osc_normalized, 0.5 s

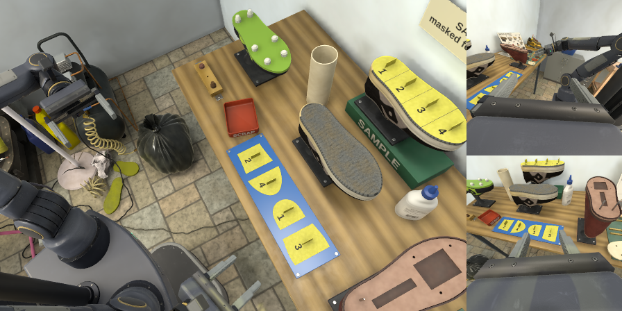R 334 -337 252, 88 -2 -48, -2 -100 -1, 60. L 317 138 346, -8 -99 -13, -99 6 11, 110. Camera 323 -452 941, 24 41 -88, 70 -70 -13

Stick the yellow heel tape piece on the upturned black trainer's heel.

[0.412, 0.073, -0.442, -0.061, 0.189, -0.178, 0.42, 0.003, 0.001, -0.001, 0.000, 0.000, 0.000, -1.00]
